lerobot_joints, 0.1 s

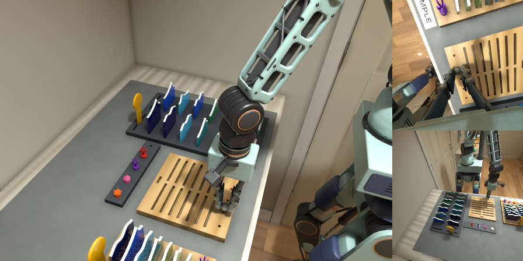R joints -33 34 3 118 -5 29 130, 372 250 74, 0 -1 -100, 100 1 0, 17. Torso joints 430. Base. Camera 308 710 688, 23 -72 -65, -94 -34 4
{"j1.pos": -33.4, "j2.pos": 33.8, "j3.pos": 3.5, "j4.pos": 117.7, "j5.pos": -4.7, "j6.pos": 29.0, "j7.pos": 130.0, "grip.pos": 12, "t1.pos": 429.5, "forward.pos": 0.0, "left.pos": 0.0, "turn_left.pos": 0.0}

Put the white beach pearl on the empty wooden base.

{"j1.pos": -33.3, "j2.pos": 34.3, "j3.pos": 3.5, "j4.pos": 117.8, "j5.pos": -4.6, "j6.pos": 28.4, "j7.pos": 129.9, "grip.pos": 0, "t1.pos": 429.6, "forward.pos": 0.0, "left.pos": 0.0, "turn_left.pos": 0.0}
